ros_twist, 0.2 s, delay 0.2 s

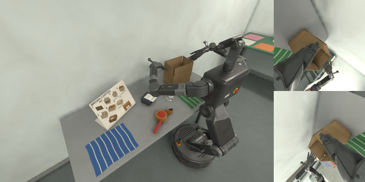R 531 -285 1147, 22 94 26, 36 16 -92, 30, tips 56 104 75, 27 143 97, 5 154 102, -17 145 98, -40 123 85. L 562 53 1146, 4 -97 25, -32 22 92, 30, tips 56 -104 74, 27 -144 97, 5 -153 102, -17 -145 98, -40 -123 85. Base. Camera -389 914 1876, 67 -33 -67, -50 -86 -8

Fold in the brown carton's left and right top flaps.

right_twist: {linear: {x: 0.008, y: -0.002, z: 0.003}, angular: {x: 0.00, y: 0.00, z: 0.00}}
right_gripper: {position: 0.029}
right_thumb: {thumb_x: 0.000, thumb_y: 0.000, thumb_z: 0.000}
right_index: {index_x: 0.000, index_y: 0.000, index_z: 0.000}
right_middle: {middle_x: 0.000, middle_y: 0.000, middle_z: 0.000}
right_ring: {ring_x: 0.000, ring_y: 0.000, ring_z: 0.000}
right_little: {little_x: 0.000, little_y: 0.000, little_z: 0.000}
left_twist: {linear: {x: 0.009, y: 0.005, z: 0.007}, angular: {x: -0.05, y: 0.02, z: -0.01}}
left_gripper: {position: 0.030}
left_thumb: {thumb_x: 0.000, thumb_y: 0.000, thumb_z: 0.000}
left_index: {index_x: 0.000, index_y: 0.000, index_z: 0.000}
left_middle: {middle_x: 0.000, middle_y: 0.000, middle_z: 0.000}
left_ring: {ring_x: 0.000, ring_y: 0.000, ring_z: 0.000}
left_little: {little_x: 0.000, little_y: 0.000, little_z: 0.000}
cmd_vel: {linear: {x: 0.000, y: 0.000}, angular: {z: 0.00}}
